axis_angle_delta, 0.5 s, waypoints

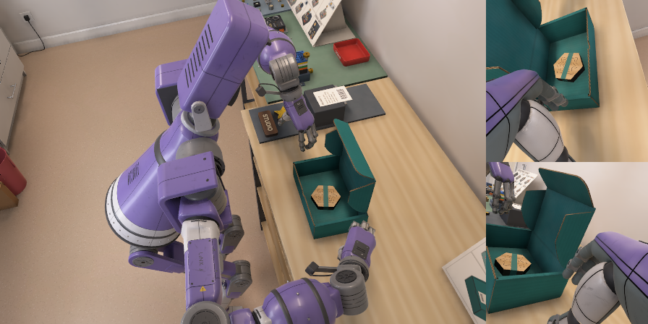R 407 -310 970, 5 45 -89, 65 66 38, 52, tips 15 13 125, 21 80 125, 4 80 125, -12 81 122. L 359 67 986, -12 22 -97, -47 85 25, 96, tips 15 9 124, 21 -101 126, 4 -103 125, -13 -104 122. Base. Camera 159 -756 1898, 3 64 -77, 98 -16 -10

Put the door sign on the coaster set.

right position: 0.0 0.0 0.0; rotation: -1.00 -0.02 0.00 0.1; gripper: 5.1; thumb: 0.0 0.1 0.0; index: 0.0 -0.1 0.0; middle: 0.0 0.0 0.0; ring: 0.0 0.0 0.0
left position: -3.2 11.5 -0.2; rotation: -0.48 -0.12 -0.87 18.5; thumb: -0.1 2.2 -1.2; index: 0.0 -2.6 -1.5; middle: 0.0 -2.4 -1.4; ring: 0.0 -2.3 -1.4
base: 0.0 0.0 0.0
